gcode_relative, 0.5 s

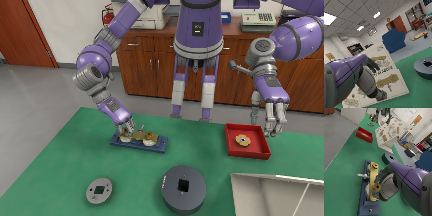R 522 -212 64, -1 -2 -100, 40 92 -2, 19, tips 15 30 124, 25 64 125, 7 65 125, -10 40 61. L 529 218 173, 42 2 -91, -88 -22 -41, 66, tips 15 -6 124, 24 -87 126, 6 -87 125, -10 -40 66. Base. Camera 912 40 534, -74 -20 -65, -22 97 -5

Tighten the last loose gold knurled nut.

T1 G91 G1 X0.5 Y0.9 Z0.0 A0.5 B-0.4 C-55.6 S4.5
T1 M100 (ring) 0.0 1.4 -2.6
T2 G91 G1 X0.0 Y0.0 Z0.0 A0.0 B0.0 C0.0 S66.1
